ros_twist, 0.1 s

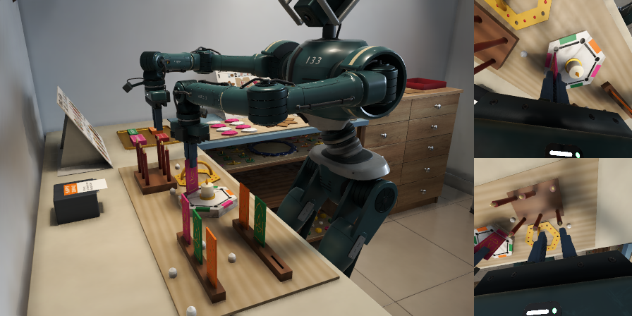R 492 -276 972, -1 0 -100, -1 -100 0, 25. L 453 -53 908, 1 1 -100, -49 87 0, 3. Base. Camera 754 944 1294, -39 -86 -34, -91 41 -1

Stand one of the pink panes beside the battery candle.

right_twist: {linear: {x: 0.000, y: 0.000, z: 0.000}, angular: {x: 0.00, y: 0.00, z: 0.00}}
right_gripper: {position: 0.025}
left_twist: {linear: {x: 0.000, y: 0.000, z: 0.000}, angular: {x: 0.00, y: 0.00, z: 0.00}}
left_gripper: {position: 0.014}
cmd_vel: {linear: {x: 0.000, y: 0.000}, angular: {z: 0.00}}
